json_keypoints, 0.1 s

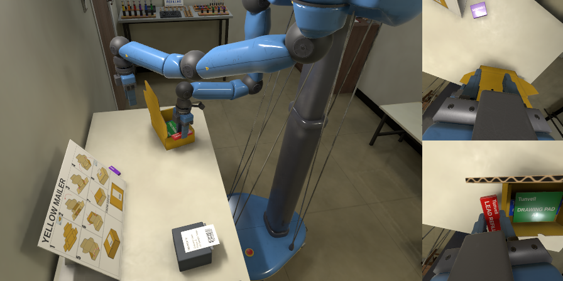R 389 -156 110, 10 0 -99, 46 -89 4, 31. L 589 -192 292, 0 0 -100, 29 -96 0, 50. Base. Camera 449 858 929, -15 -75 -65, -98 18 2
{"right": {"points": [376.6, -156.2, 229.2, 376.9, -132.8, 108.8, 400.4, -178.5, 110.9]}, "left": {"points": [589.4, -191.7, 412.3, 599.6, -225.3, 292.4, 579.2, -158.6, 292.3]}, "base": [0.0, 0.0, 0.000]}

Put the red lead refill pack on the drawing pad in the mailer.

{"right": {"points": [397.9, -216.4, 231.2, 393.7, -194.1, 110.9, 411.9, -239.3, 111.8]}, "left": {"points": [589.9, -191.8, 412.0, 600.1, -225.3, 292.1, 579.7, -158.7, 291.9]}, "base": [0.1, -0.2, 0.000]}
